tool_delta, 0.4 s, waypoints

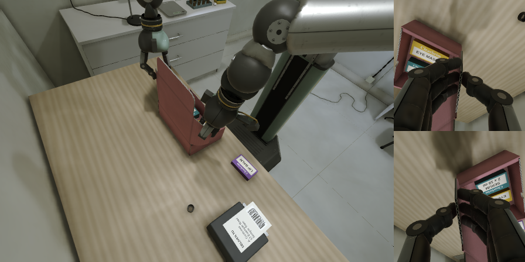R -96 442 530, 4 98 -20, 98 0 19, 0, tips 0 -8 144, 23 5 146, 0 6 146, -23 7 146. L 68 437 303, -20 98 10, -49 -1 -87, 0, tips 0 8 144, 23 -5 146, 0 -6 146, -23 -7 146. Base. Camera 625, 8 82 56, 100 -10 0

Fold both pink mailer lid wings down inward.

R498512500507500534500t500528482i500486492m500485492r500486493 L499489500493500466500t500473483i500514493m500515492r500515493 B500501499
